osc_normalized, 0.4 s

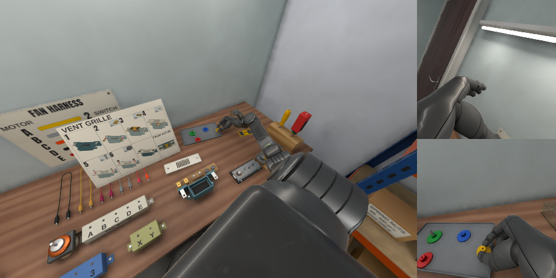R 484 -544 33, 37 60 -71, 85 -52 0, 1, tips 16 36 125, 15 61 126, 7 44 65, -9 41 58, -21 40 52. L 434 286 591, 89 -36 -28, -44 -84 -33, 96, tips 15 12 123, 21 -106 124, 4 -106 125, -13 -107 122, -28 -104 102. Base. Head -42 47. Camera 54 -55 639, 50 -46 -74, -68 -74 1

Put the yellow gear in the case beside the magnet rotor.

[-0.441, 0.201, 0.163, 0.006, -0.006, 0.329, 1.00, -0.005, -0.022, 0.008, -0.005, 0.022, 0.008, 0.001, 0.007, 0.000, -0.003, 0.007, 0.001, -0.002, 0.005, -0.006, -0.003, -0.001, 0.001, 0.000, 0.000, 0.000, -1.00, 0.000, 0.000, 0.000, 0.000, 0.000, 0.000, 0.000, 0.000, 0.000, 0.000, 0.000, 0.000, 0.000, 0.000, 0.000, 0.000, 0.000, 0.000, 0.000, 0.000]
